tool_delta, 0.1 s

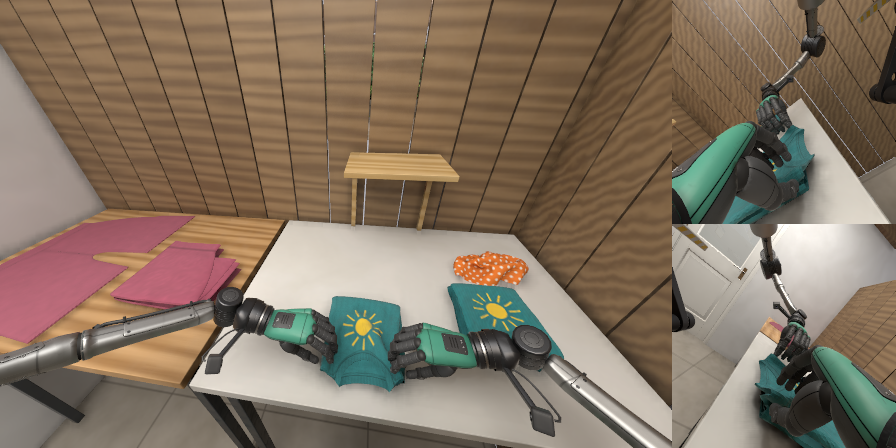R 129 494 223, -55 83 8, -82 -55 13, 25, tips 15 27 124, 21 67 125, 4 67 125, -13 67 121, -28 69 109. L -39 495 250, 52 85 -8, -84 52 12, 25, tips 15 -27 125, 21 -67 126, 4 -67 125, -12 -67 122, -27 -69 109. Base. Camera 1343, -1 54 84, 100 2 0

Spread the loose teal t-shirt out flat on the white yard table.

R500497490503500500499t500500500i500500500m500500500r500500500l500500500 L500503489498500500499t500500500i500501500m500500500r500500500l500500500 B500500500
